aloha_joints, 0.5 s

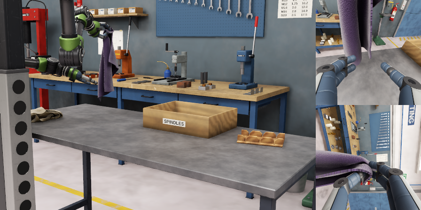R joints -36 3 130 -22 -92 22, 566 -3 485, 99 9 -7, 7 1 100, 0, tips 0 -6 145, 12 9 147, -12 5 147. L joints -22 -25 106 70 -39 27, 447 12 198, 86 -28 -42, -31 -95 0, 57, tips 0 37 145, 12 -36 147, -12 -37 147. Torso joints 844. Base. Camera -1131 -1634 458, 79 59 -17, 60 -80 0
[-0.389, -0.431, 1.857, 1.220, -0.674, 0.478, 0.45, 0.000, 0.037, 0.145, 0.012, -0.036, 0.147, -0.012, -0.037, 0.147, -0.637, 0.053, 2.275, -0.383, -1.599, 0.386, 0.00, 0.000, -0.006, 0.145, 0.012, 0.009, 0.147, -0.012, 0.005, 0.147, 0.844, 0.000, 0.000, 0.000]

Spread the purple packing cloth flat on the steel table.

[-0.454, -0.389, 1.805, 1.210, -0.565, 0.508, 0.37, 0.000, 0.032, 0.145, 0.012, -0.031, 0.147, -0.012, -0.032, 0.147, -0.637, 0.053, 2.275, -0.383, -1.599, 0.387, 0.00, 0.000, 0.020, 0.130, 0.012, -0.013, 0.136, -0.012, -0.016, 0.135, 0.844, 0.000, 0.000, 0.000]
